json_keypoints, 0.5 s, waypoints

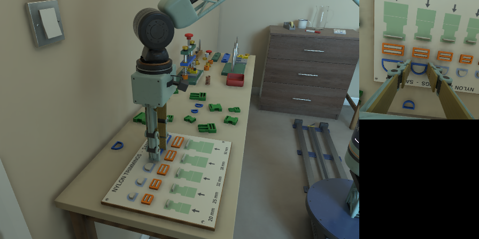R 847 546 35, 0 0 -100, -1 100 0, 46. Camera 605 1148 484, 24 -84 -48, -96 -28 1
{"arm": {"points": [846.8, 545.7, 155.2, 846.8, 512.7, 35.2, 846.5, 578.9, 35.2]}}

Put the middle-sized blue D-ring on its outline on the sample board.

{"arm": {"points": [846.6, 545.4, 162.8, 847.1, 505.1, 42.7, 845.9, 586.3, 42.9]}}
